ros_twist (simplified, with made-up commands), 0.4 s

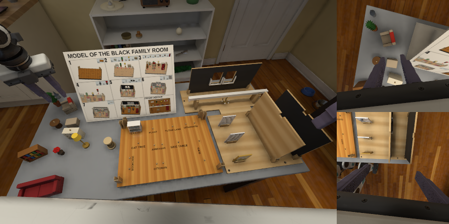R 330 -410 287, 0 0 -100, 5 -100 0, 128. L 509 460 148, 12 7 -99, 52 -85 1, 42. Base. Head 2 54. Camera 143 2 565, 59 2 -81, 3 -100 0

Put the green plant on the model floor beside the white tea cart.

right_twist: {linear: {x: 0.000, y: 0.000, z: 0.000}, angular: {x: 0.00, y: 0.00, z: 0.00}}
right_gripper: {position: 0.128}
left_twist: {linear: {x: 0.100, y: 0.198, z: -0.009}, angular: {x: 0.14, y: -0.20, z: 0.23}}
left_gripper: {position: 0.042}
cmd_vel: {linear: {x: 0.000, y: 0.000}, angular: {z: 0.000}}
head: {pan: 0.00, tilt: 0.00}
